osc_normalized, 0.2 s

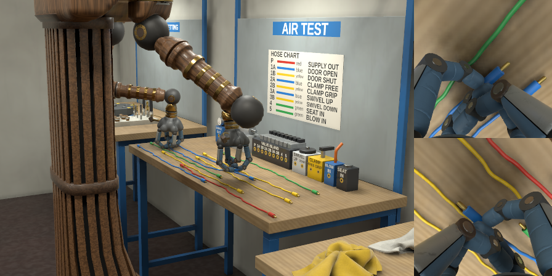R 448 -210 40, -1 -18 -98, 5 98 -18, 0, tips 0 35 115, 12 0 157, 0 -7 140, -13 0 157. L 454 484 -2, 0 17 -98, 1 98 17, 0, tips 0 -35 115, 11 0 157, 0 7 139, -11 0 156. Base. Camera -643 -2087 628, 45 87 -20, 89 -46 0

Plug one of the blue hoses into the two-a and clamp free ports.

[0.000, 0.000, 0.000, 0.000, 0.000, 0.000, 1.00, 0.000, 0.000, 0.000, 0.000, 0.000, 0.000, 0.000, 0.000, 0.000, 0.000, 0.000, 0.000, 0.001, -0.003, 0.052, 0.000, 0.000, 0.000, 1.00, 0.000, 0.000, 0.000, 0.000, 0.000, 0.000, 0.000, 0.000, 0.000, 0.000, 0.000, 0.000, 0.000, 0.000, 0.000]
